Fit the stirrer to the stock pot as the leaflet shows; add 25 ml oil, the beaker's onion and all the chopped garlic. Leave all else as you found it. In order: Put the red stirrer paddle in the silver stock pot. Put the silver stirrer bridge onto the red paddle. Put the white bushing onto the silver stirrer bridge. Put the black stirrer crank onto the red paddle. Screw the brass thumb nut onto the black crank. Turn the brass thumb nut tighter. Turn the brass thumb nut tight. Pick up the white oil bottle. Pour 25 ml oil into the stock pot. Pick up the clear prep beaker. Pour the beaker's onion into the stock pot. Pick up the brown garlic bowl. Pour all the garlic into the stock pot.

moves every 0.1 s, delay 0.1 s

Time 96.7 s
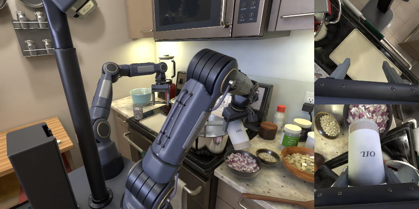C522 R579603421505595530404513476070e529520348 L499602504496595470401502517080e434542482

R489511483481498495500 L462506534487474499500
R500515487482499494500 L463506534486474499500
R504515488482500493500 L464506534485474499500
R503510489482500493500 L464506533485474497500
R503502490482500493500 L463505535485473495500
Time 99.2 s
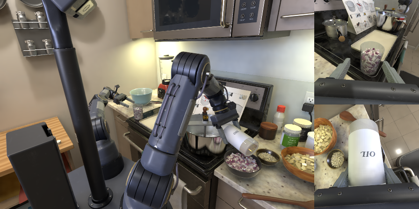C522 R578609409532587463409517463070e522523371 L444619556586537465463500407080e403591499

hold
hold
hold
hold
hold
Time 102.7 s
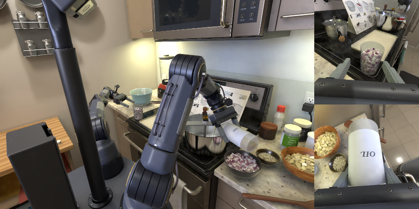C522 R578607408536581453410517461070e521524376 L444619556586537465463500407080e403591499

R500502499504500502500
R499503499508500503500
R499504500511500504500
hold
R500500499503500501500
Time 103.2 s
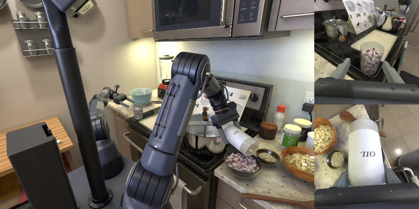C522 R578609408531588464409517463070e522523371 L444619556586537465463500407080e403591499

R499499500
hold
hold
hold
R499499499504500501500 L501499494500500500516
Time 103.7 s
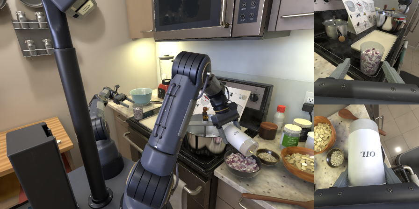C522 R578609409531589465409517463070e522522370 L444619556586537465463500407080e403591499

R498499500508500503500 L502501488
R498499501513500505500 L503503484
R498501504516500506500 L505505485501499500500
R498502506517500507500 L508505489
R496500507517500507500 L509505493
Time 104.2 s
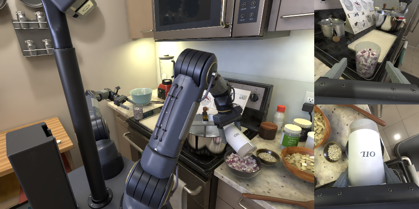C522 R577610411522596484407516466070e524520362 L447621551586537466463500407096e393582495

R496493508517500506500 L509505495
R496487508517500506500 L509505494
R496483509517500507500 L509504494
R499482510517500507500 L509504494
R512487514517502505500 L509504495
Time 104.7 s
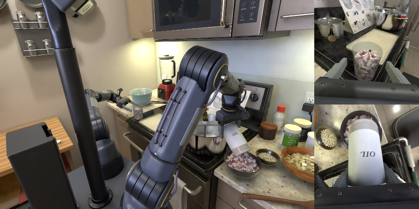C522 R575605416508598515405513471070e525519350 L452625549586537466463500407096e392580494

R527493519518504504500 L510505495
R536497522518505504500 L510505494e498503500
R538498522517506504500 L510505494
R539497522517506504500 L509505494
R539497521517506504500 L509504495
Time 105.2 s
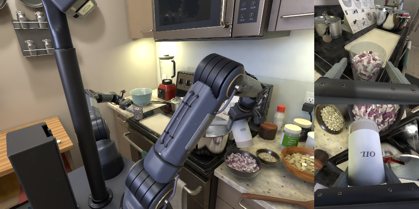C522 R590603428502589545402510483070e534524349 L457628547586538466463500407096e391581494

R540497522517506504500 L510505494
R540499522517506503500 L510506494
R539504522517506503500 L509505494
R539510521518506504500 L507503495
R540517521518506504500 L504501497
